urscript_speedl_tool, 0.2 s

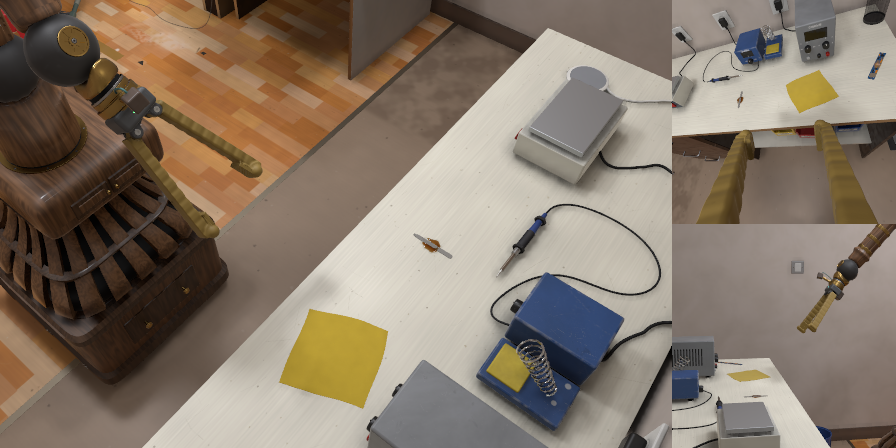R -169 768 608, 62 76 -20, -50 19 -85, 103. Camera 1778, 0 81 59, 100 -1 0

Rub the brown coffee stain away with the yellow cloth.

speedl(in_tool([0.084, 0.052, 0.175, -0.53, -0.08, 0.12]), a=5)
rq_move(109)
